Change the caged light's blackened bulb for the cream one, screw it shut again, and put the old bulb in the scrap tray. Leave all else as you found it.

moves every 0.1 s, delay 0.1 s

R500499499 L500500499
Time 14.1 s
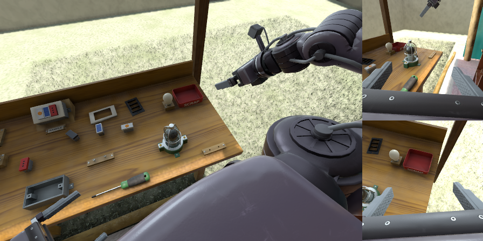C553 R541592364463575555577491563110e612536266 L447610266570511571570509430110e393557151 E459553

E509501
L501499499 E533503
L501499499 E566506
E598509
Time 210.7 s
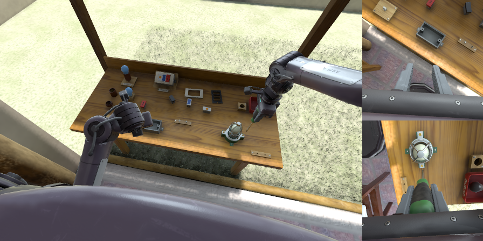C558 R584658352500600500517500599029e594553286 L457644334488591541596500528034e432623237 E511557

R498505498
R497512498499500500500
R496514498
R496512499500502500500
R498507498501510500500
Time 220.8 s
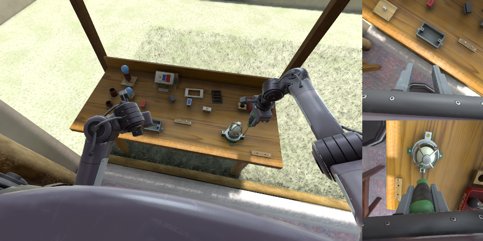C558 R582669353500600500496500600029e586587279 L458644334488591541596500528034e433623238 E511557

R499498497
R499496497500496500500
R500495498500477501500
R500496498500457501500
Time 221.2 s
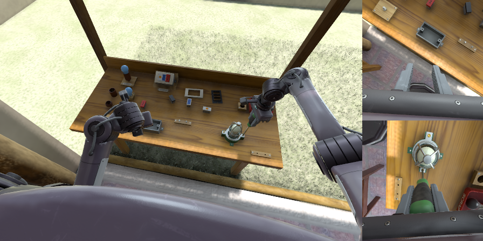C558 R582668352500600500489500599029e587587278 L457644334488591541596500528034e433623237 E511557

R500498498500448500500
R500499498500446499500
R500498498500446500500
R500498498500446500500
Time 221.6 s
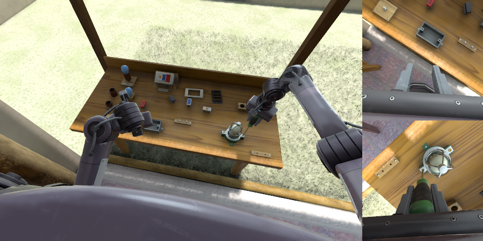C558 R582668352500600500422500562029e588585279 L457644334488591541596500528034e433623237 E511557

R500499498500446500500
R499498499500446500500
R500498499500445500500e499489506
R500499498500446500500
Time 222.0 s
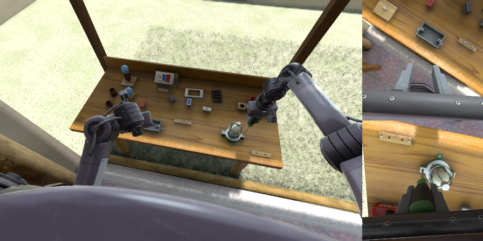C558 R582668352500600499404500474029e589581281 L457644334488591541596500528034e433623237 E511557

R500499498500446500500
R499499499500446500500
R499498499500446501500
R499498499500446501500
